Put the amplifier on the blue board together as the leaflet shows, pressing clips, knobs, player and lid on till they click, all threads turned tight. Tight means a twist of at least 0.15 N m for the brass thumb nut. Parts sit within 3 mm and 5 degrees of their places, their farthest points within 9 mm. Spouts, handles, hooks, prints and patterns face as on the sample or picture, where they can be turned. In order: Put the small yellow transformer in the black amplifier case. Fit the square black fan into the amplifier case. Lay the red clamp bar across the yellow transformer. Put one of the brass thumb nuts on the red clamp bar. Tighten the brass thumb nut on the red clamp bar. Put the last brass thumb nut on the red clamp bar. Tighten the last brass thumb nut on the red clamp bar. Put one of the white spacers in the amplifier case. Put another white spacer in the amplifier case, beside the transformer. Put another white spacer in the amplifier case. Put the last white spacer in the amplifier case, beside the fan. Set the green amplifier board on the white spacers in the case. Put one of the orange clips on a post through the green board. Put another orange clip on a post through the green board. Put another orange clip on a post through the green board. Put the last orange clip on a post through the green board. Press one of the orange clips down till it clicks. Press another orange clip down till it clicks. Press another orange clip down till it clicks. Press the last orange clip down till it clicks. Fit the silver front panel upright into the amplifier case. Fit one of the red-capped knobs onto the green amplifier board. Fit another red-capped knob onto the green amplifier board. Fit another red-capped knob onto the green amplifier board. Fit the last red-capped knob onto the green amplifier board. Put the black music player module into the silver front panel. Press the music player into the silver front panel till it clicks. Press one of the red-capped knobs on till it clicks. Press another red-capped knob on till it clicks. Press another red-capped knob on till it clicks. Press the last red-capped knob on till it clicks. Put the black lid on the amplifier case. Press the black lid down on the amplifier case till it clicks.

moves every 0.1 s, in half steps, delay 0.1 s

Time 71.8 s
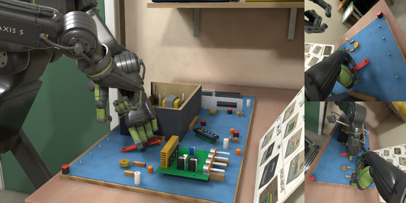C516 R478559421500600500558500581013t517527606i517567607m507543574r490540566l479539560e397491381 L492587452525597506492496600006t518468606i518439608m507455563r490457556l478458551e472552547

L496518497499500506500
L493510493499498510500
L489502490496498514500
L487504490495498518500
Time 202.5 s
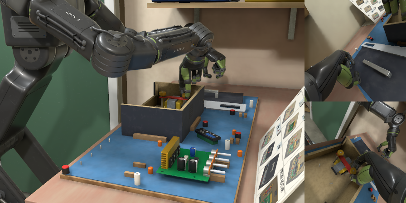C516 R526571520499600500511500599017t515530624i524562626m506562626r490540566l478540559e471528445 L561570576512598487434518573011t518472606i518434608m506457574r490460566l478461560e471538629

R496498499502598500500m499488495r500500497e460542486
R498498500502596498500r500500497l501501498
R498496502500586498500l500500498
R498496502500570498500t504521493i498487496r500500497l500500498
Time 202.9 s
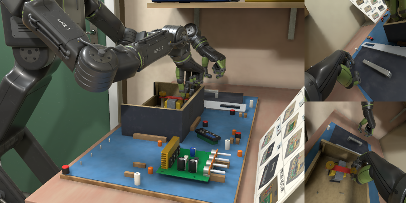C516 R526571519499600500572501569015t514531624i524561626m506561625r491540561l479540556e464535444 L561570576512598487434518573011t518472606i518434608m506457574r490460566l478461560e471538629

R498496500502542498500
Rm500489495r500500497l500501498
hold
Rt503516496i498491497m500492497r499501498l500501498
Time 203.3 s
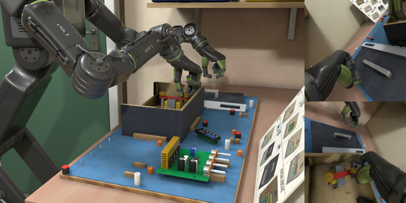C516 R526571519500600500587500549015t514530624i525561626m506561626r491540558l479541553e463538446 L561570576512598487434518573011t518472606i518434608m506457574r490460566l478461560e471538629

Rt502511497i498493498m500495498r500501499
R498496502500496500500t500503499i499498499m500498499r500500501l500500501
R498498500500488500500t500499500i500501500m500501500
R496500499498468500500t500498500i500503500m500503500
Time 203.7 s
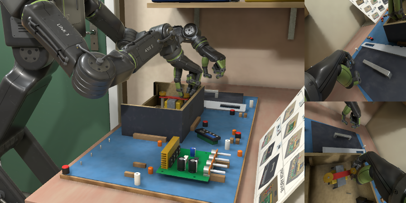C516 R526571520499600500585500553019t514528625i524562626m506562626r490540558l478541553e463537446 L561570576512598487434518573011t518472606i518434608m506457574r490460566l478461560e471538629

R496500497498444500500t500496500i500507500m500505500
R497500495500424500500t501492499i500510499m500510499r500500503l501498503
R499500494500410500500t501495499i500507499m500508499r500500504l500499504
R501498496500402500500t501498500i500503500m500504500r500499503l500499504
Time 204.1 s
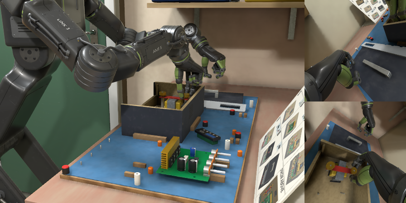C516 R526572519499600499547501588034t515522624i524571625m506571625r491540561l479539556e467531443 L561570577512598487434518573011t518472606i518434608m506457574r490460566l478461560e471538629

R500496500500400500500t500506500i499495500m500496500r500500505l500500504
R498496502502398500500t500506500i499495500
R498496502502400500500t500505500i500494500m500495500
R498496500502410498500t500504500i500495500m500495500
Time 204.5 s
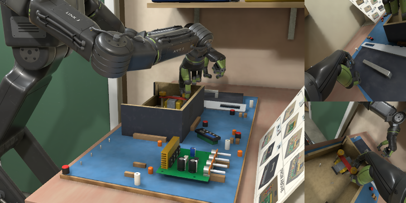C516 R526571519499600500476500597024t515527624i524566625m506567625r491540566l478539560e477524453 L561570576512598487434518573011t518472606i518434608m506457574r490460566l478461560e471538629

R498496500500430498500t500503500i500495500m500495500
R496498497500486500500t500504500i500495500m500495500
R496498497500544500500t500499500i500499500m500495500
R497500495500580500500t500501500i500499500m500499500
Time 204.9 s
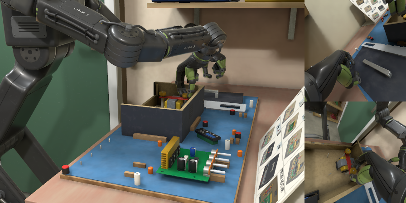C516 R526571520499600500462500593019t515528625i524562626m506562626r491540566l478539560e478523456 L561570577512598487434518573011t518472606i518434608m506457574r490460566l478461560e471538629

R497500495500594500500t501509498i499495499m500496498r499500499l500500499
R497500495500600500500t502517495i498491497m499492496r500500497l500500497
R499498496500600500500t502521493i498489496m499489495r500500497l501500497
R498498498500598500500r500500497e456538480
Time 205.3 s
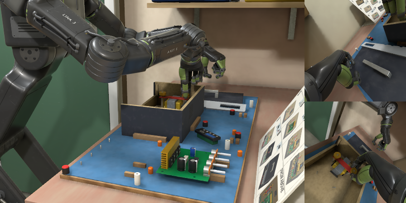C516 R526571520499600499532501595015t515532624i524561625m506563625r490540564l479540557e469529444 L561570577512598487434518573011t518472606i518434608m506457574r490460566l478461560e471538629

R498498498500596498500t501516495i499491497m500490496l501500498
R498498498500590498500t500507498i499496499m500496499r500500499l500500499e471544516
R498496498500576498500t500499500i500501500m500501500r500500501l499500501
R498496498500526500500t500497500i499503500m500503500r500500502
